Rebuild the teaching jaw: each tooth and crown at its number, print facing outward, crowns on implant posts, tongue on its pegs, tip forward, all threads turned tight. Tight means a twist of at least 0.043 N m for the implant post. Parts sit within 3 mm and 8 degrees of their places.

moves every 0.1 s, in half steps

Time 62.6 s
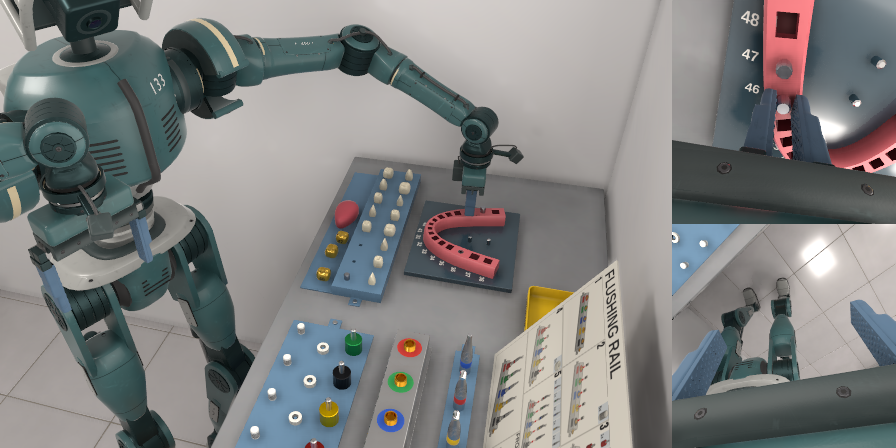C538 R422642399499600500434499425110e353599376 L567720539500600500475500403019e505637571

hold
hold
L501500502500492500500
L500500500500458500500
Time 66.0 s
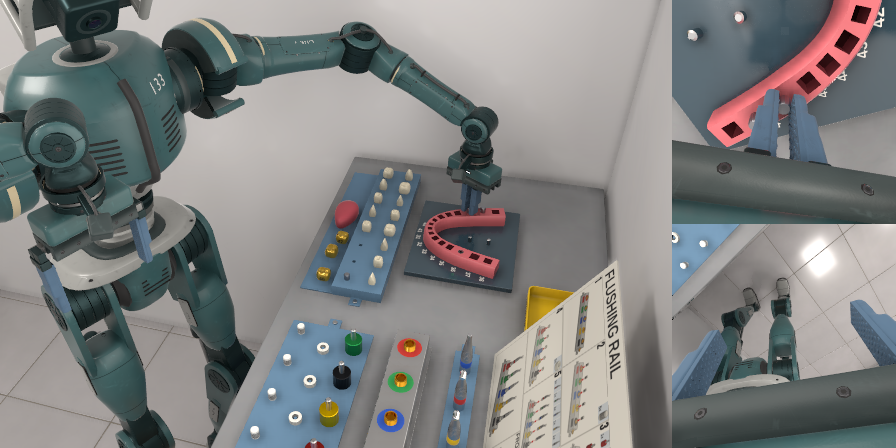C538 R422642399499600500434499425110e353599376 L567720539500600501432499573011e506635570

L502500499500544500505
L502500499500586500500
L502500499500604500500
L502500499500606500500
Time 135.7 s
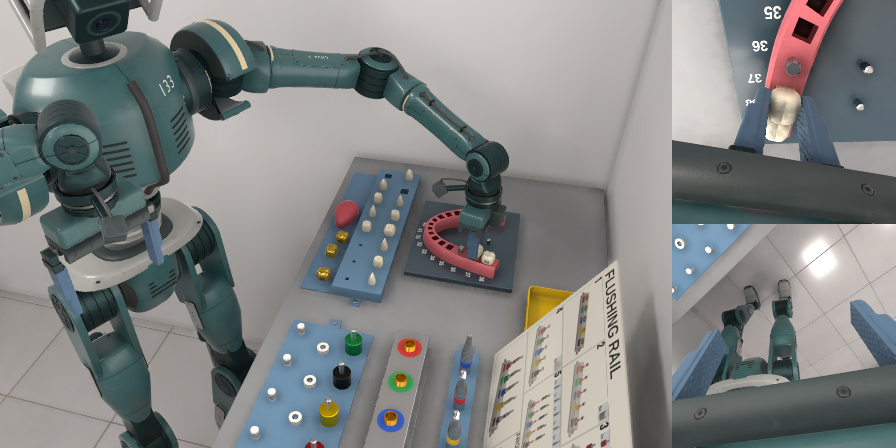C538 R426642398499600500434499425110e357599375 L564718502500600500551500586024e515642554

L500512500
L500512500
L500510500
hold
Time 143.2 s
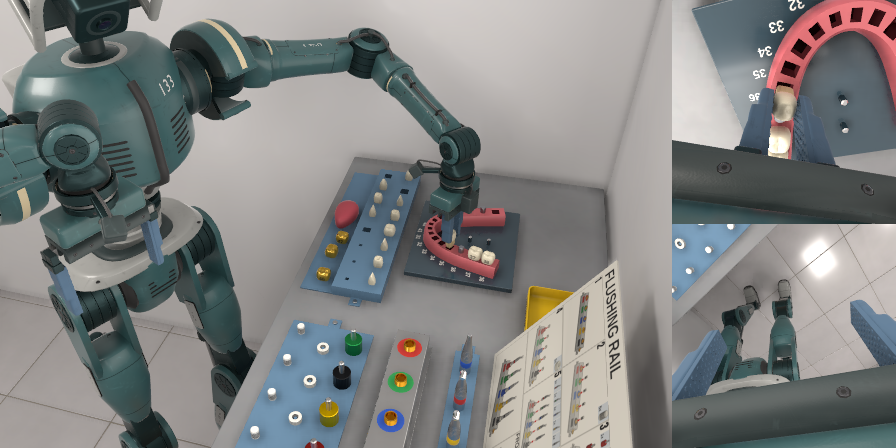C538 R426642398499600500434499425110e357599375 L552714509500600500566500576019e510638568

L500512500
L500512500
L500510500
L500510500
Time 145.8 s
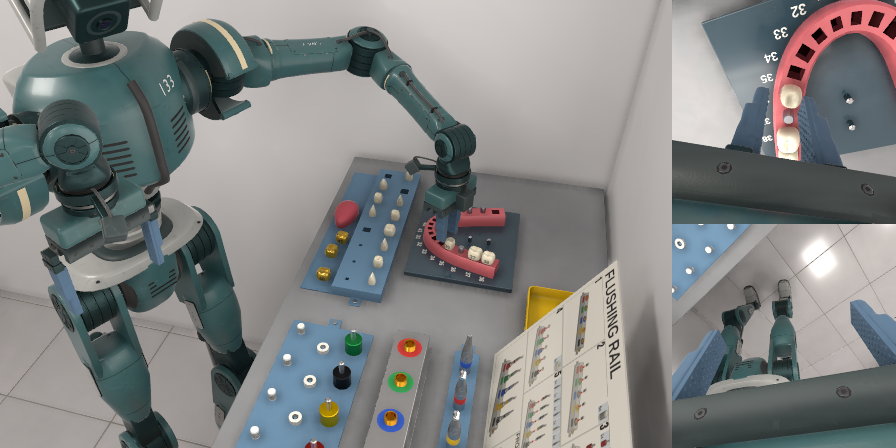C538 R426642398499600500434499425110e357599375 L550712509500600500570500571027e509637570

L415486480502566499500
L408500477501576502500
L411502478501578502500
L416506479501574502500
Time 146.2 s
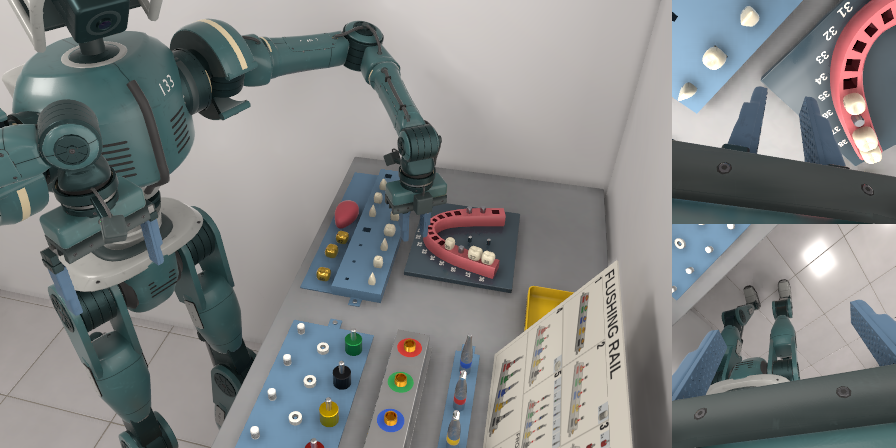C538 R426642398499600500434499425110e357599375 L533709505500600500595500530030e507636573

L419512479501568502500
L433524482498556501500
L449534488498544501500
L471534493500528500500e505508489
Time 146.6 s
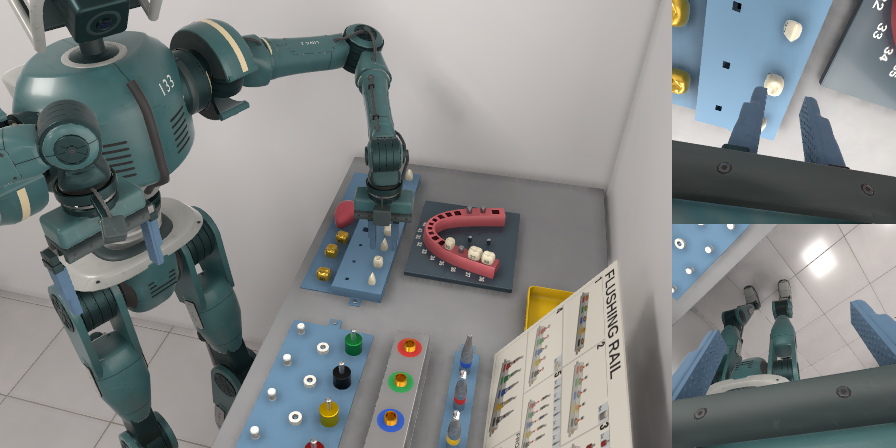C538 R426642398499600500434499425110e357599375 L516714501500600500598500480030e507638572

L486528497500516500500e505504489
L497516499
L500506500
hold
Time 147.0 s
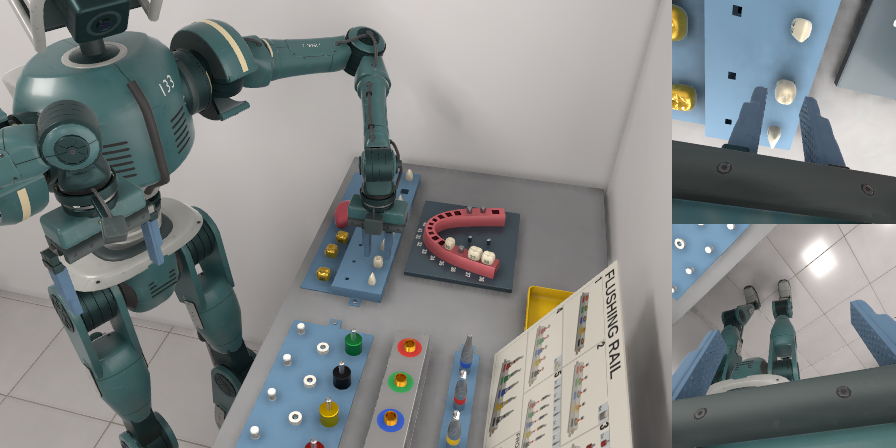C538 R426642398499600500434499425110e357599375 L514718500500600500596500473030e508638571

hold
L502504503
L503510505
L502518503
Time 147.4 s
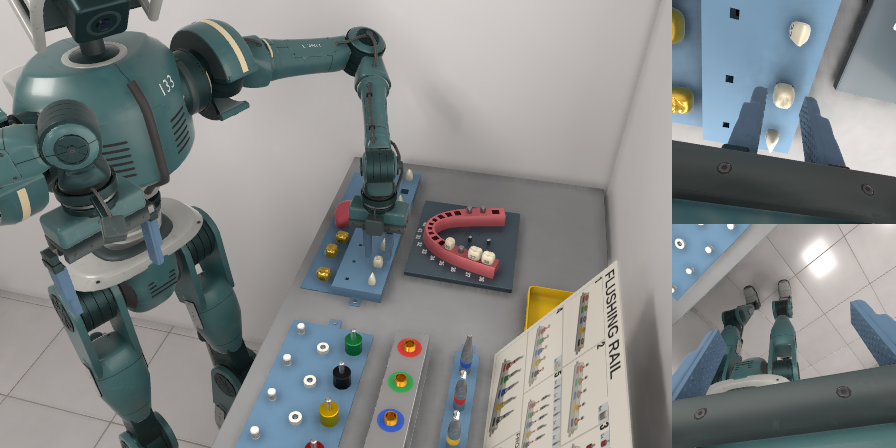C538 R426642398499600500434499425110e357599375 L515719501500600500596500473030e508639571

L500522500
L500520500
L500516500
L500512500
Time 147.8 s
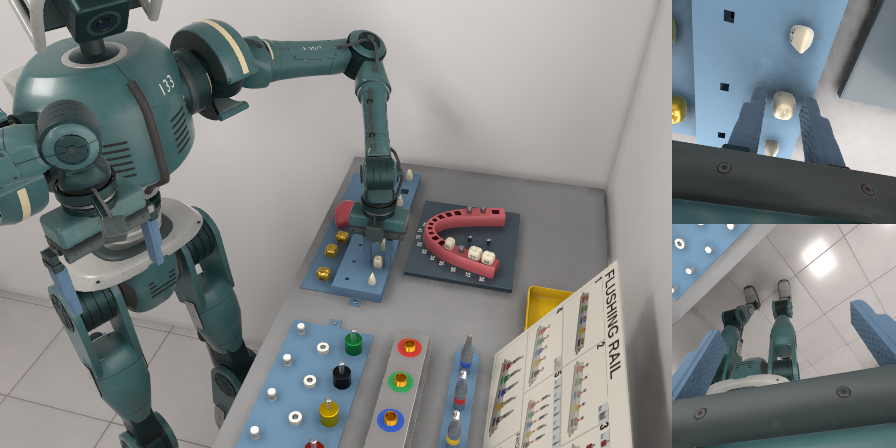C538 R426642398499600500434499425110e357599375 L515723501500600500596500473030e508640570

hold
L500502500
L500502500500500500470
hold
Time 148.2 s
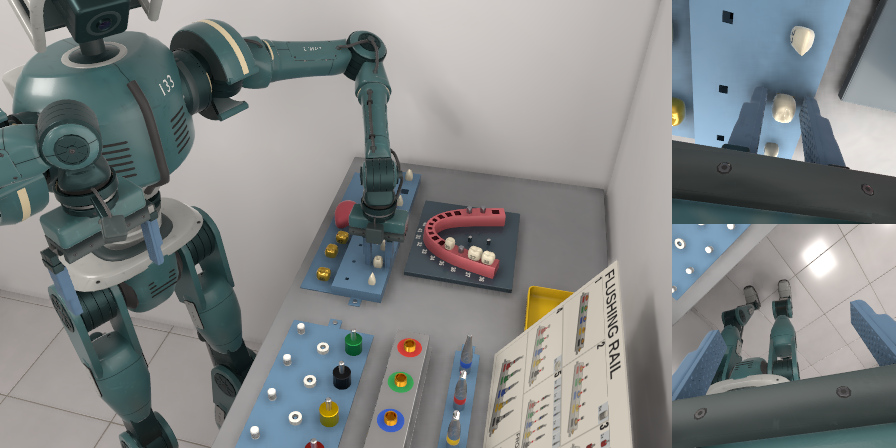C538 R426642398499600500434499425110e357599375 L515724501500600500596500473030e508640570

hold
hold
hold
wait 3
L500480500
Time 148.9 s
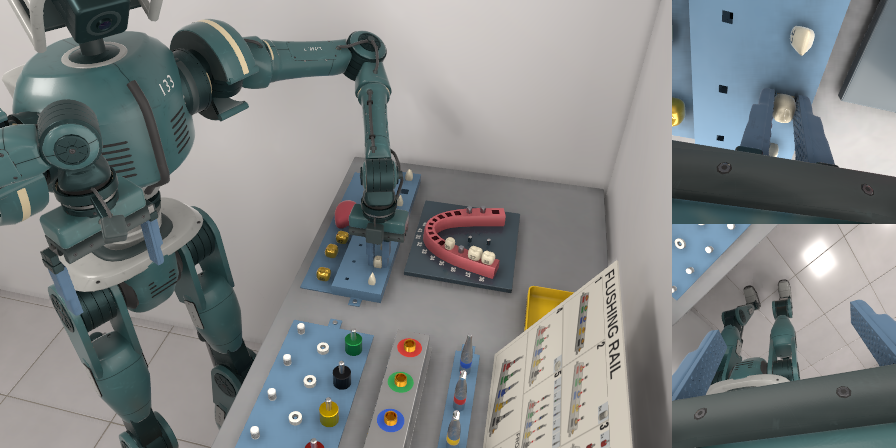C538 R426642398499600500434499425110e357599375 L515724501500600500596500473018e508640570

L503460501500498500500
L518438505500482500500
L539428515500462500500
L567446525501440502500
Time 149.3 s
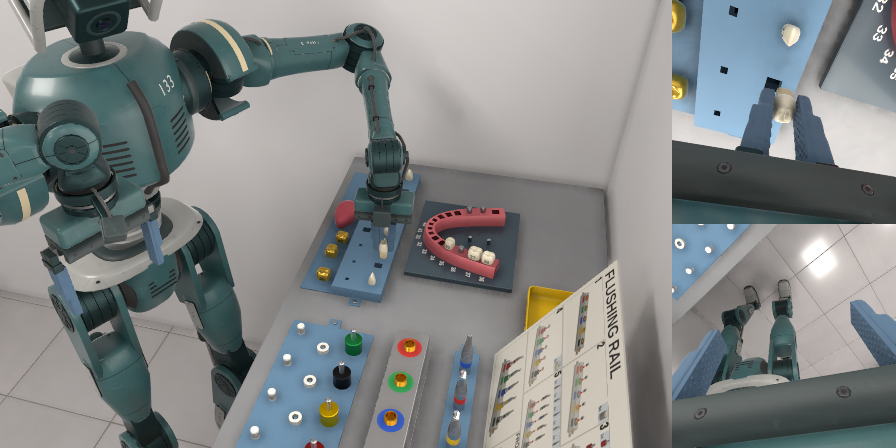C538 R426642398499600500434499425110e357599375 L519712502500600500599500487018e507636574

L589474532501424502500
L597492537500418500500
L594500536499420498500
L584506533499432498500
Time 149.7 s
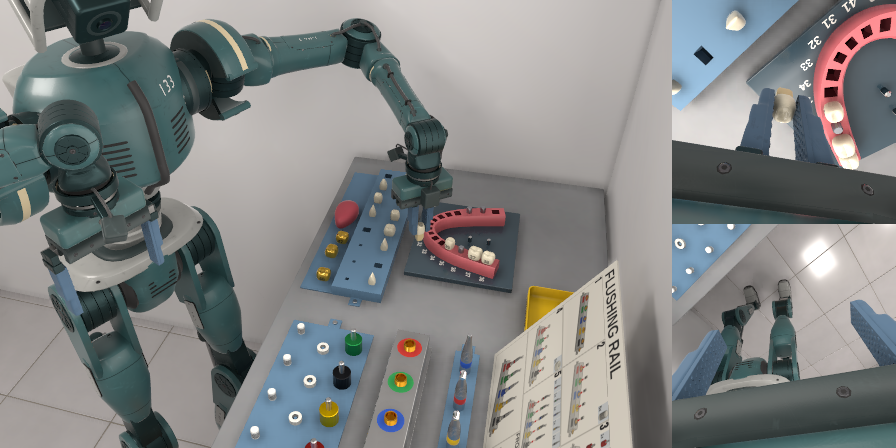C538 R426642398499600500434499425110e357599375 L536708508500600500593500537018e506635575

L568510527500448500500
L544518516502468499500e507502488
L522524507502484499500e507502488
L507516503e502500496
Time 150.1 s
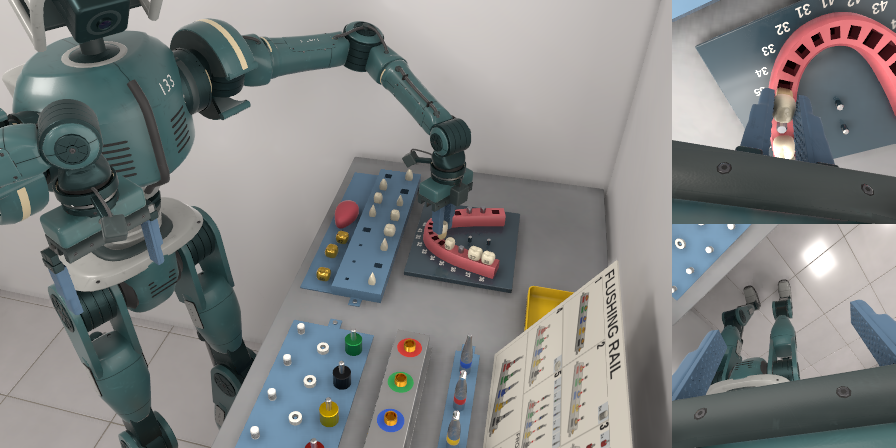C538 R426642398499600500434499425110e357599375 L548712513500600500575500566018e508636572

hold
L500500500
hold
hold
L499504498
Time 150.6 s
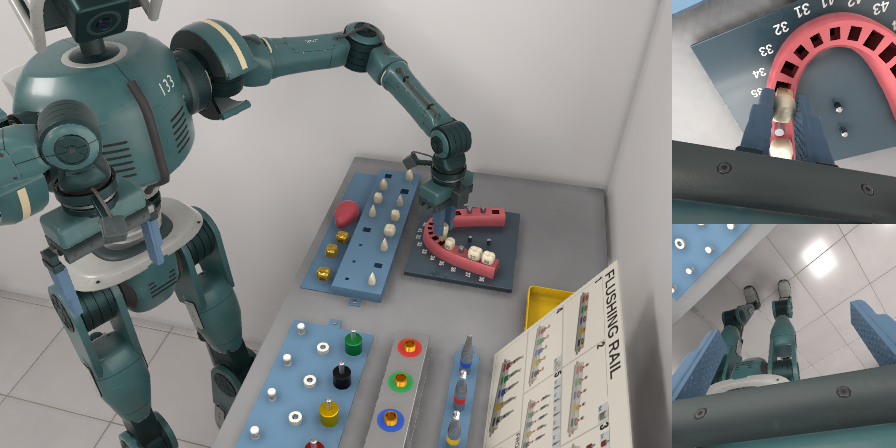C538 R426642398499600500434499425110e357599375 L549713513500600500575500566018e508636572

L499508498
L499510498
L500512500
L500512500
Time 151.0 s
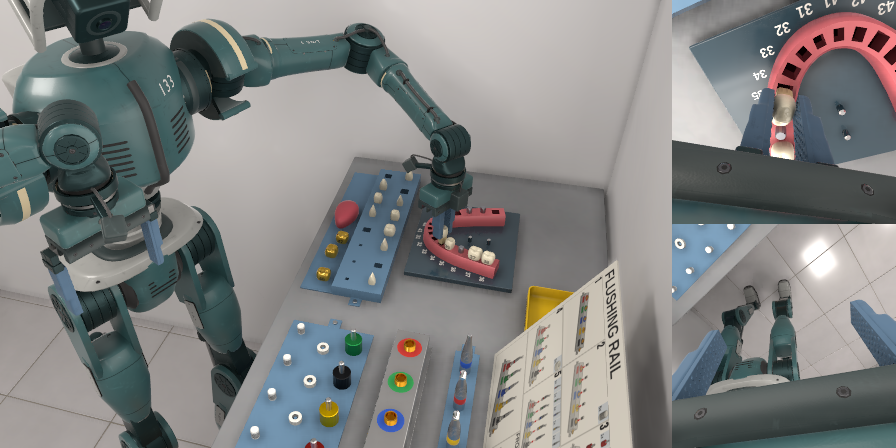C538 R426642398499600500434499425110e357599375 L548714513500600500575500566018e508637572

L500512500
L500512500
L498512501
L499512498
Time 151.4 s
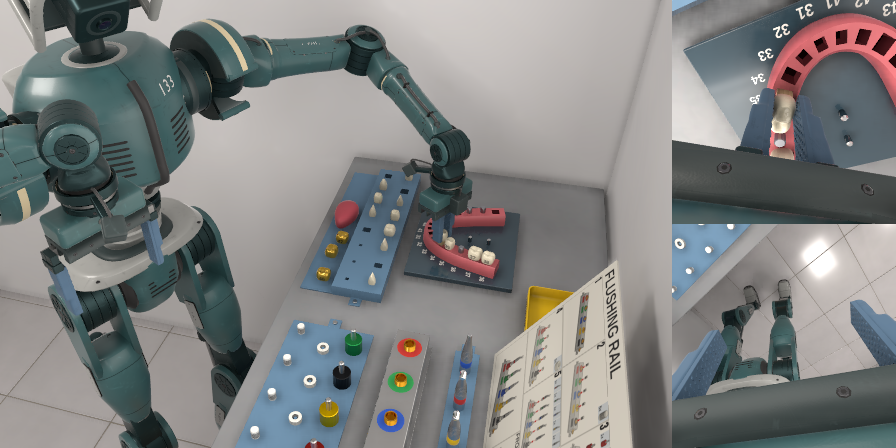C538 R426642398499600500434499425110e357599375 L548717513500600500575500566018e508637571

L500512500
L500510500
L500510500
L500508500
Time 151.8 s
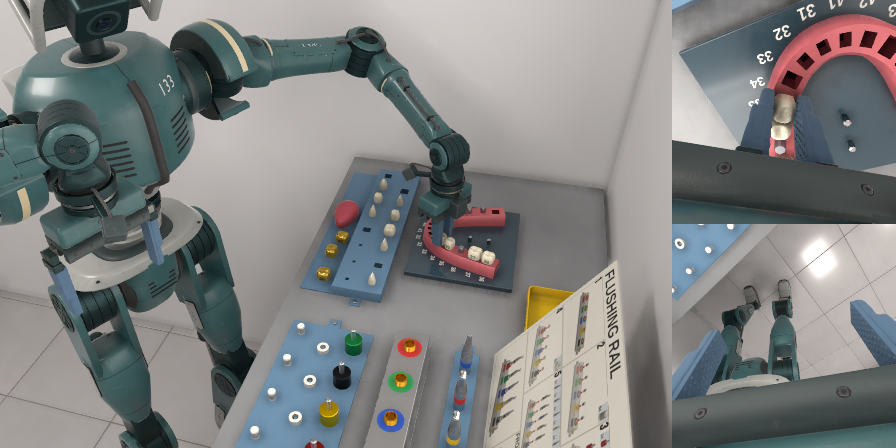C538 R426642398499600500434499425110e357599375 L548720513500600500575500566018e508638571

hold
hold
L500500500
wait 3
L500500500500500500510
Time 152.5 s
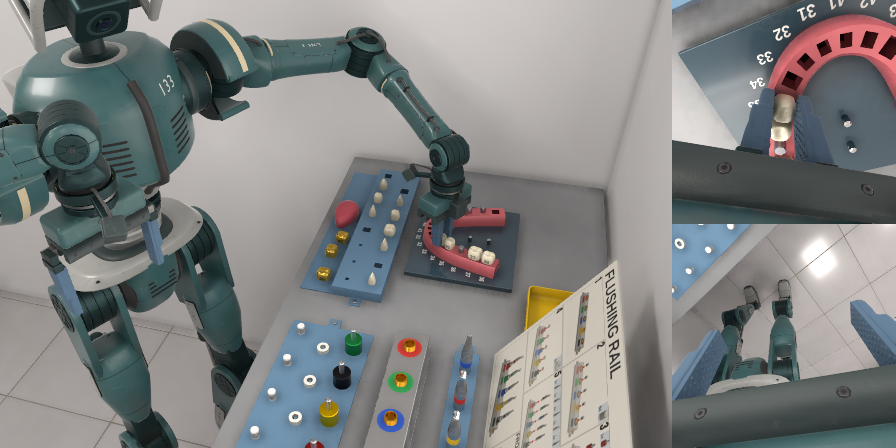C538 R426642398499600500434499425110e357599375 L548720513500600500575500566018e508638571

L500500500500500500508
hold
hold
hold
hold
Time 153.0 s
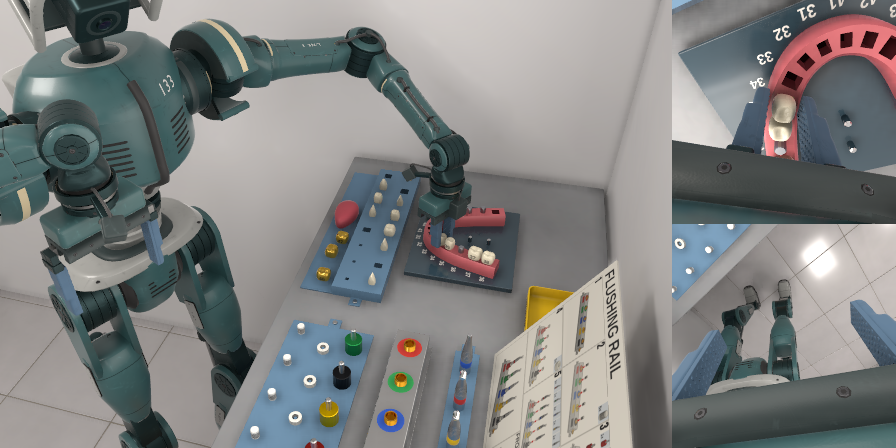C538 R426642398499600500434499425110e357599375 L548720513500600500575500566026e508638571

L500484500
L499468503500502500500
L491450518500508500500
L481446539500516500503
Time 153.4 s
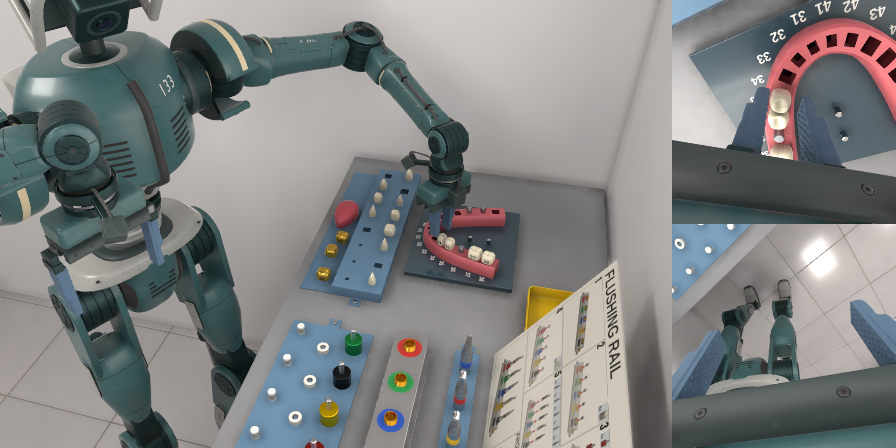C538 R426642398499600500434499425110e357599375 L548714515500600500577500564026e507636573

L467462570500530500500
L455486595500544500500
L450500608500554500500
L448500609500558500500
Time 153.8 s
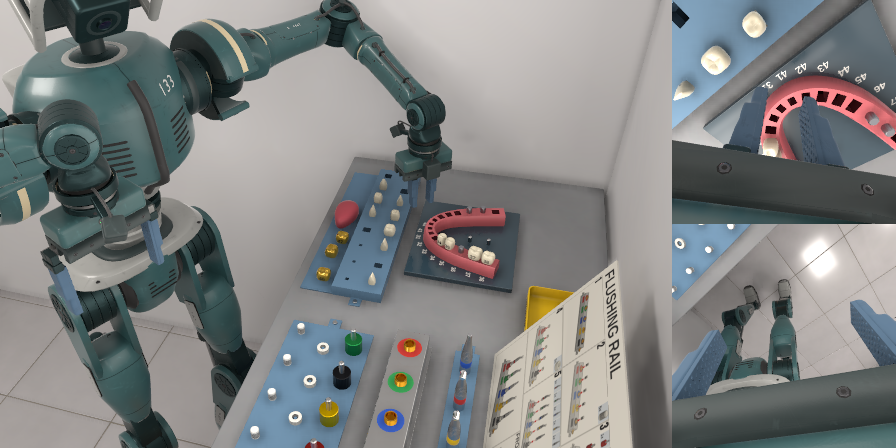C538 R426642398499600500434499425110e357599375 L537709536501600500594499534029e495629589

L448500609501560502500
L447500608501560502500e418460557
L450502605501558502500
L453506599500552500500
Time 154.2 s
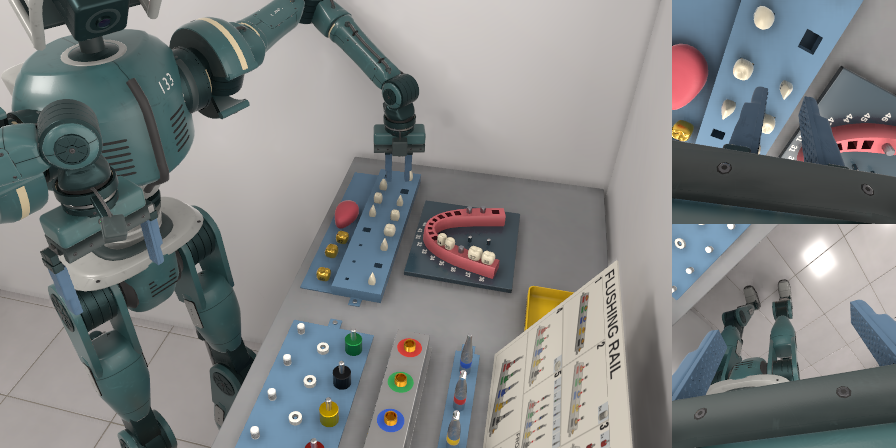C538 R426642398499600500434499425110e357598375 L528709556500600500600500497029e478620601

L461516582500540500500
L471526560500528500500
L486530536503516501500
L494528516503510501500
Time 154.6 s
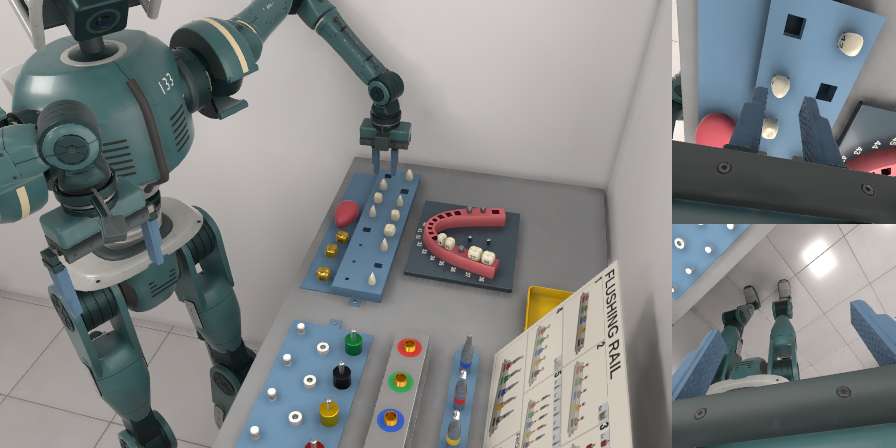C538 R426642398499600500434499425110e357599375 L521714570500600500597500475029e470616604

L498516504
hold
L500500500
hold
L500502500
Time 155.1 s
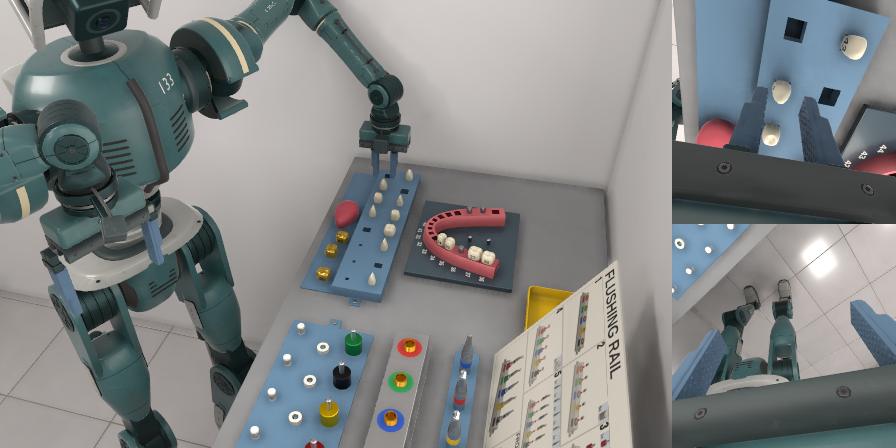C538 R426642398499600500434499425110e357599375 L521716570500600500596500473029e471616604

L497508499
L496514498
L499520498
L500526500
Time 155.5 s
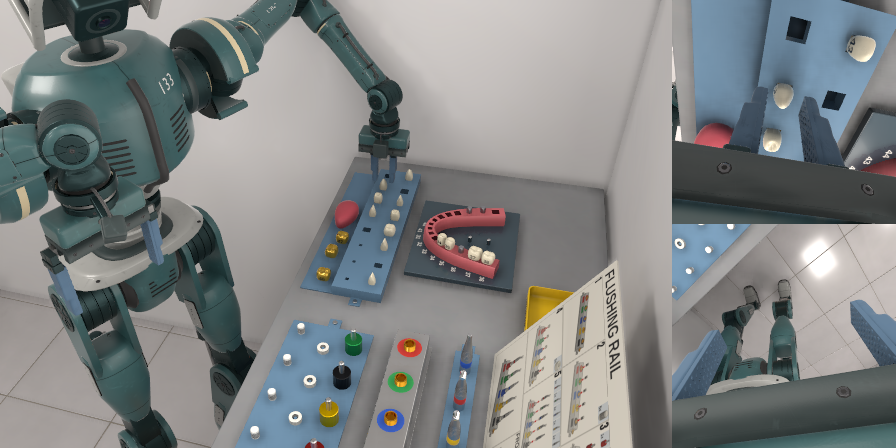C538 R426642398499600500434499425110e357599375 L520719570500600500596500473029e473616603

L498526501
L499522498
L500514500
L500508500
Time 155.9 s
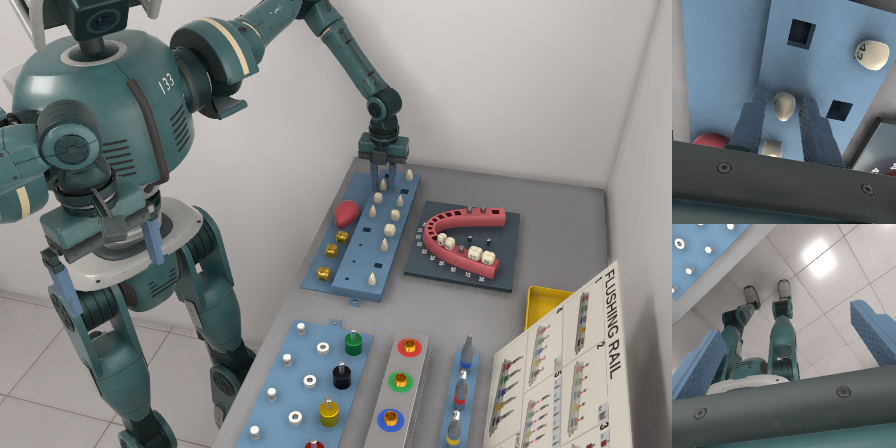C538 R426642398499600500434499425110e357599375 L520724570500600500596500473029e475618602

L500504500
hold
hold
L500500500500500500471
hold
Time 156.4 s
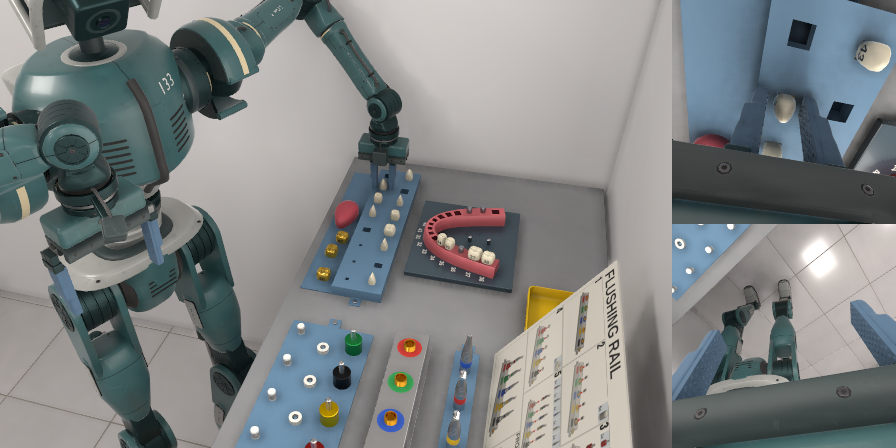C538 R426642398499600500434499425110e357599375 L520724570500600500596500473024e475618602

hold
hold
hold
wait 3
L500484500
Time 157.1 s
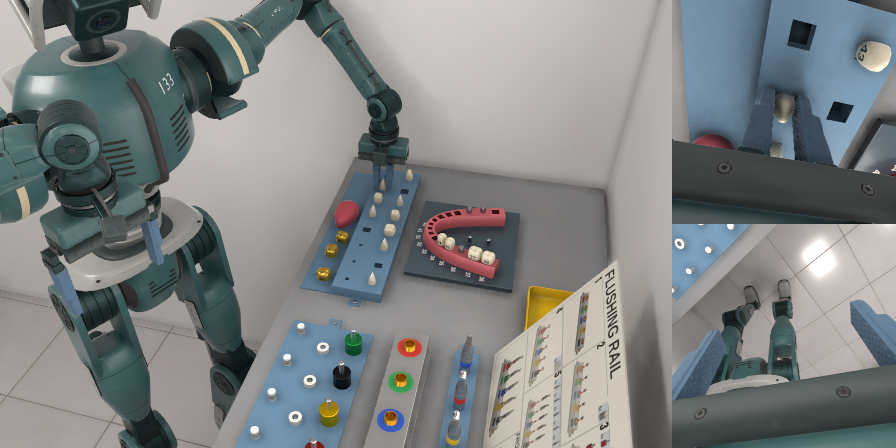C538 R426642398499600500434499425110e357599375 L520724570500600500596500473017e475618602

L501464497
L505442489500494500500e472492512
L512432475498486501500
L527444446498474501500
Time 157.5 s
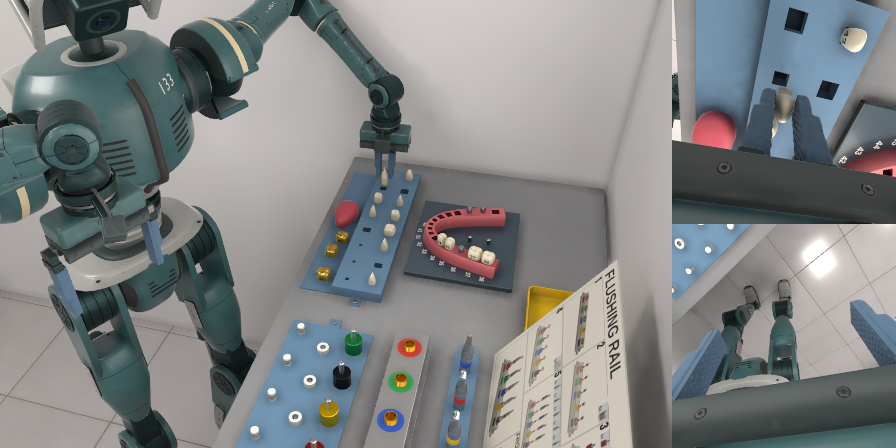C538 R426642398499600500434499425110e357599375 L521713567500600500597500477017e471616604

L542466415500466500500
L549486397500458500500
L550498395500452500500
L548502396499450498500
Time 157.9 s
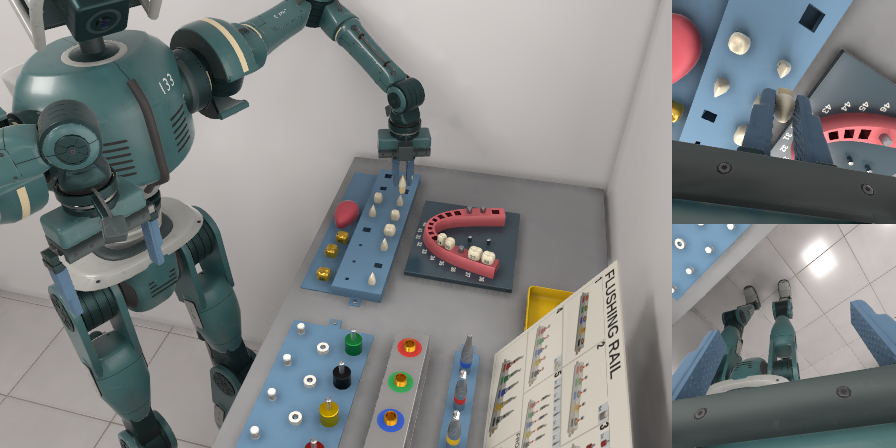C538 R426642398499600500434499425110e357599375 L531708548500600500600500507017e484622597

L549500397499452498500
L549500400500456500500
L545502405500462500500
L536506421499470498500
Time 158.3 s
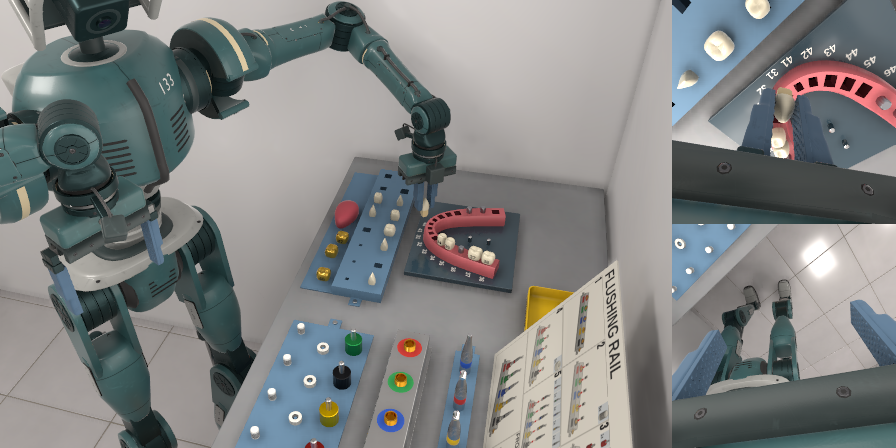C538 R426642398499600500434499425110e357599375 L541709526500600501592500538017e500631584

L529512440499480498500
L517518464499488498500
L507522486500494500500
L501516497
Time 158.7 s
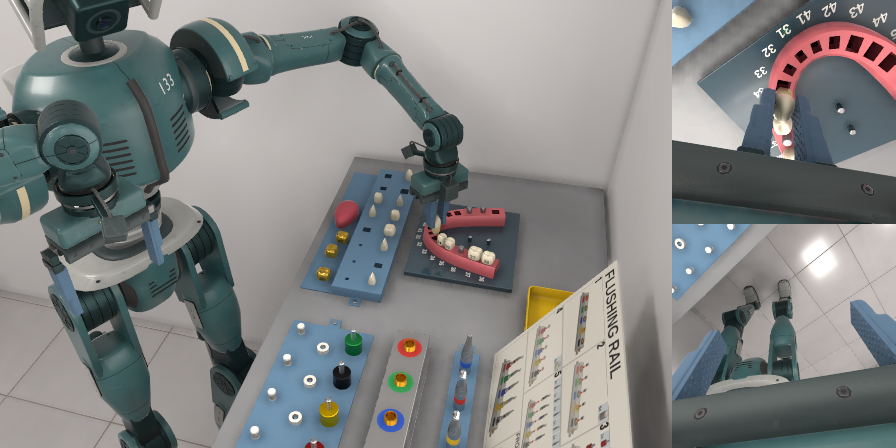C538 R426642398499600500434499425110e357599375 L546712517500600500588500548017e505635576

hold
L500500500
hold
hold
L500504500
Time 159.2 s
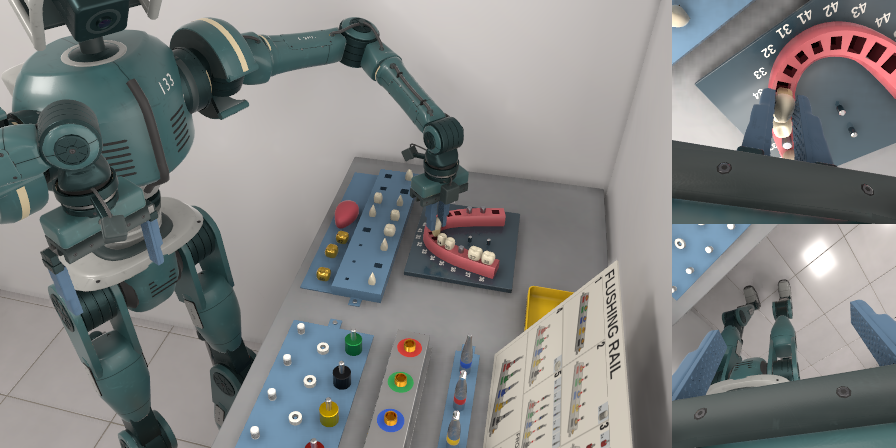C538 R426642398499600500434499425110e357599375 L546713517500600500588500548017e505635576

L499508498
L497512499
L500512500
L500512500
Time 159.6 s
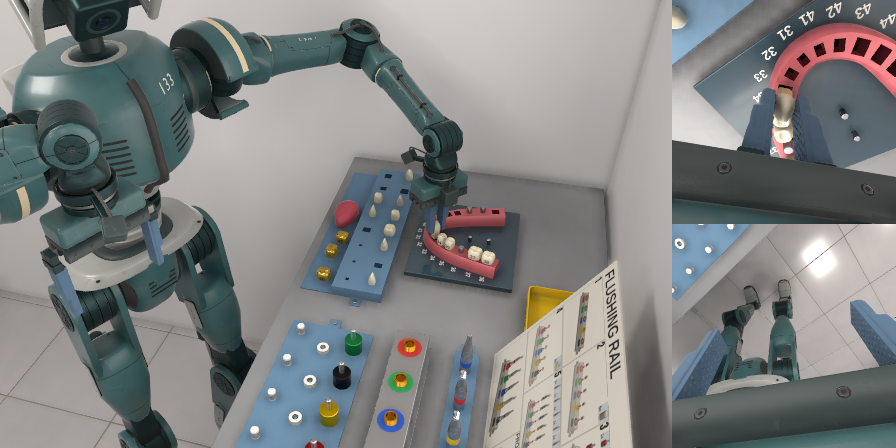C538 R426642398499600500434499425110e357599375 L545715517500600500588500548017e505636576

L500512500
L500512500
L500512500
L500512500
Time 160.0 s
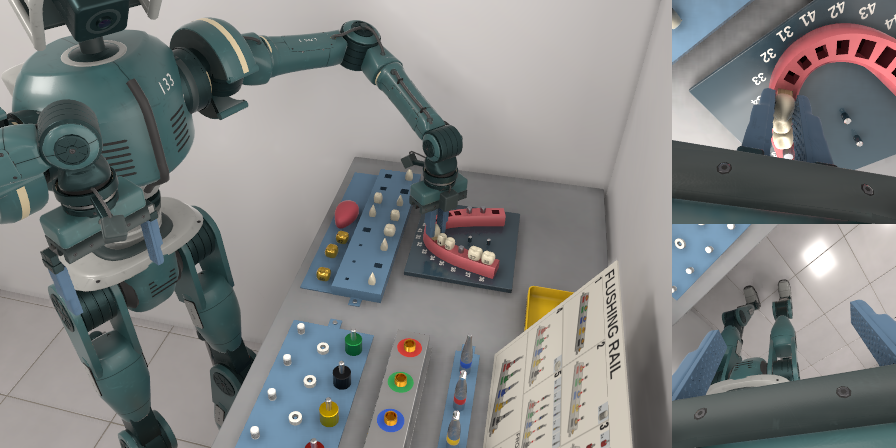C538 R426642398499600500434499425110e357599375 L545717517500600501588500548017e506637575

L500512500
L500510500
L500510500
L500508500
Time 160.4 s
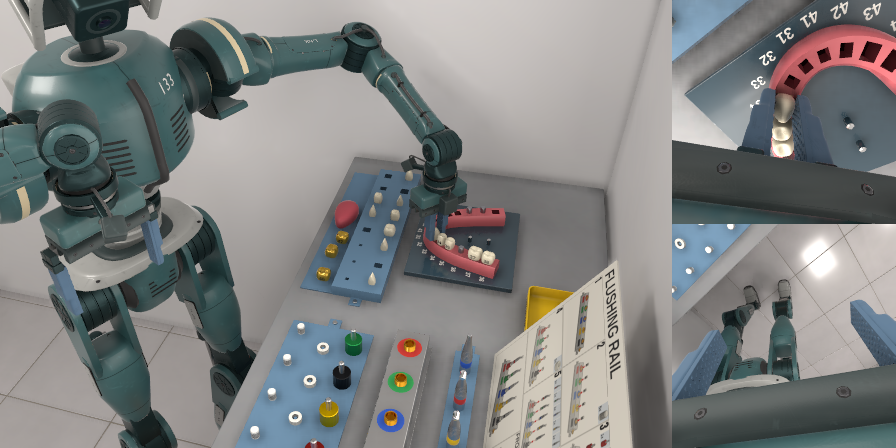C538 R426642398499600500434499425110e357599375 L545720517500600501588500548017e506637575

hold
hold
L500500500
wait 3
L500500500500500500510
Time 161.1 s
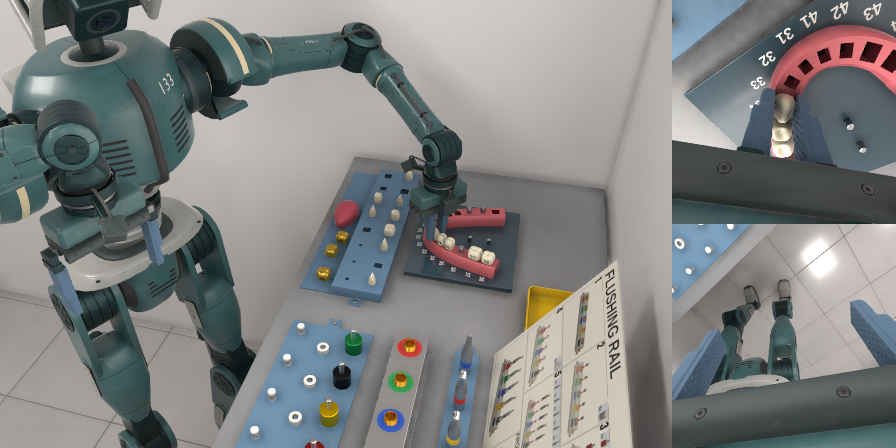C538 R426642398499600500434499425110e357599375 L545720517500600500588500548017e506637575

L500500500500500500508
hold
hold
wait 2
L500488500
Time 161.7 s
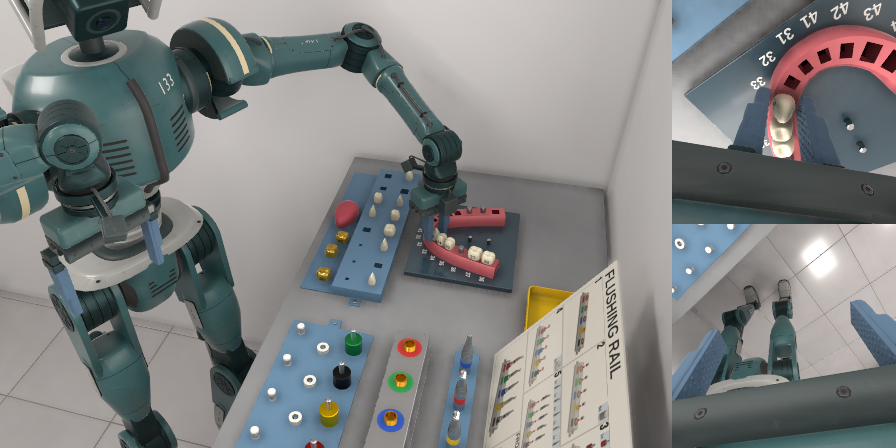C538 R426642398499600500434499425110e357599375 L545720517500600501588500548025e506637575

L497472499500502500500
L487454499500510500500
L471446496500522500500
L443460490500542500500
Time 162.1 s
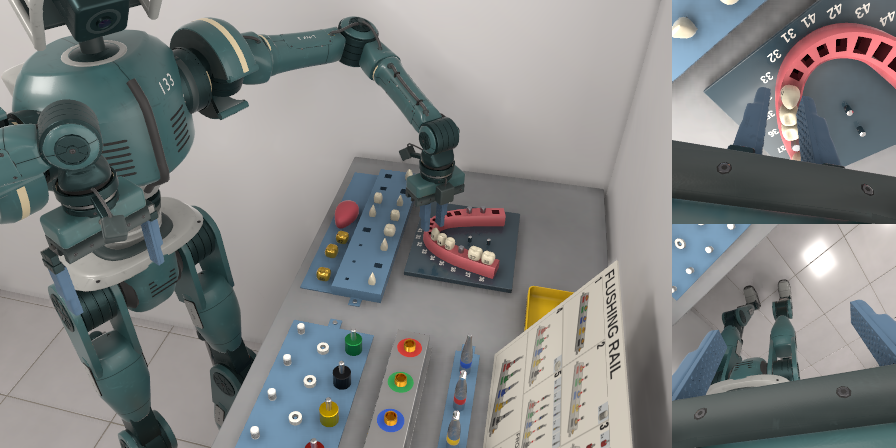C538 R426642398499600500434499425110e357599375 L542711517500600500591500541025e504634578

L417484488500562500500
L410504488500568500500
L417512488501564502500
L435522488499554503500
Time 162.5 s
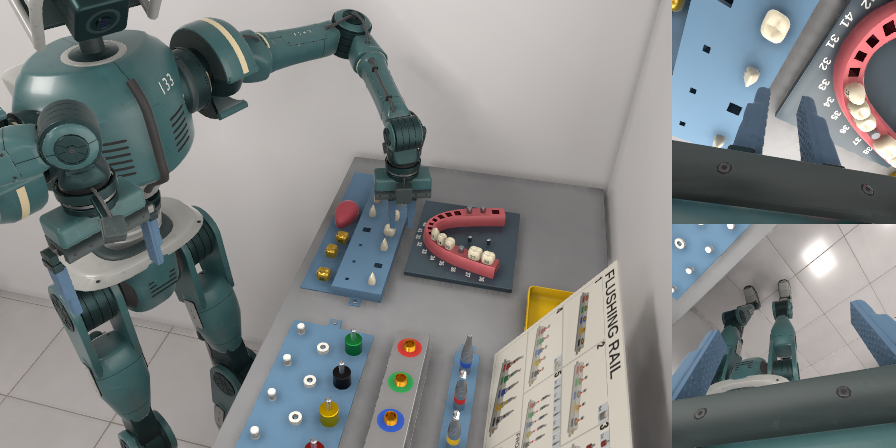C538 R426642398499600500434499425110e357599375 L525710514501600500600499496025e501633582

L451532492498542501500
L472532494500526500500
L487526499500514500500
L497516499
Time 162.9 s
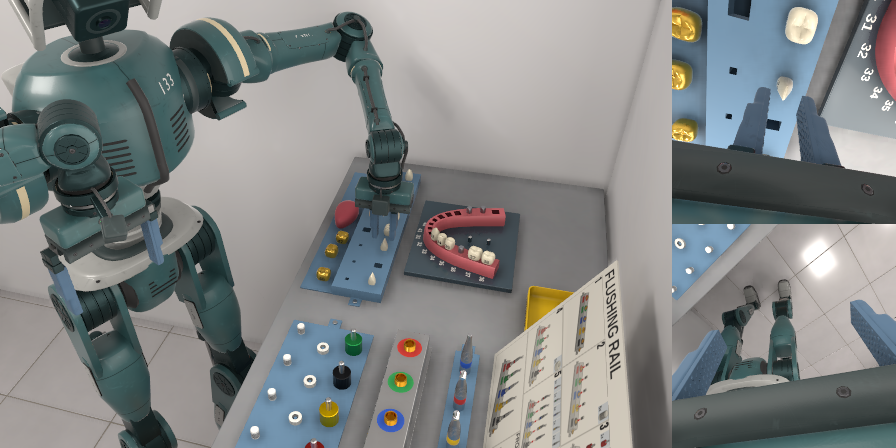C538 R426642398499600500434499425110e357599375 L518716513500600500596500473025e502634581

L500506500
hold
hold
L503504505
L506512508
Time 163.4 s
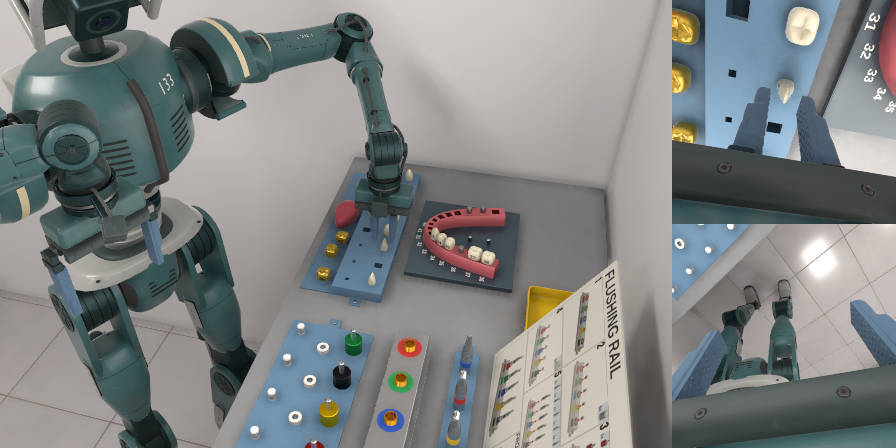C538 R426642398499600500434499425110e357599375 L518717513500600500596500473025e502634581

L503520508
L499522503
L500522500
L500520500
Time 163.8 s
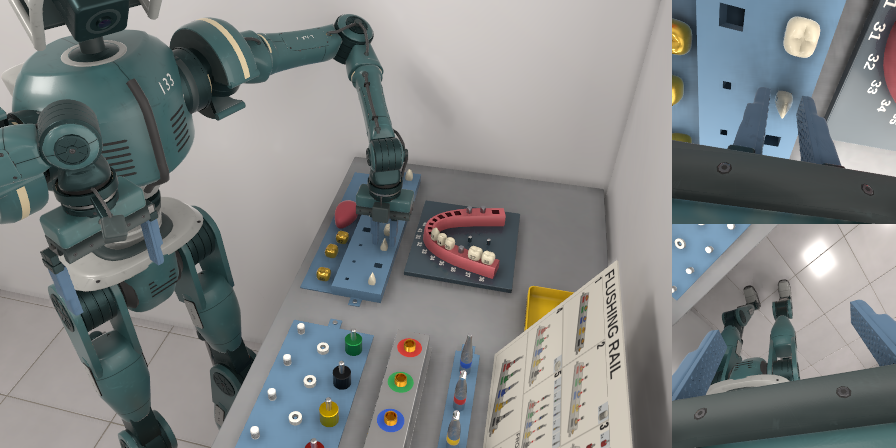C538 R426642398499600500434499425110e357599375 L518721514500600500596500473025e502636581

L500514500
L500508500
hold
hold
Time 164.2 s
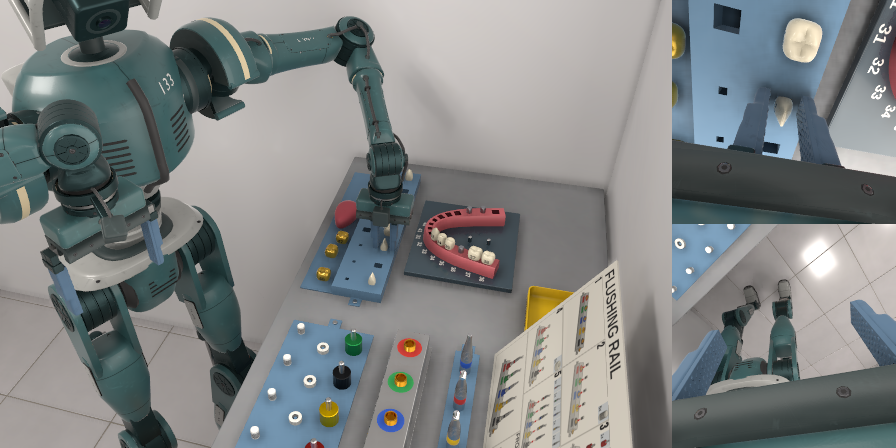C538 R426642398499600500434499425110e357599375 L518724514500600500596500473025e502636580

L500500500500500500475
hold
hold
hold
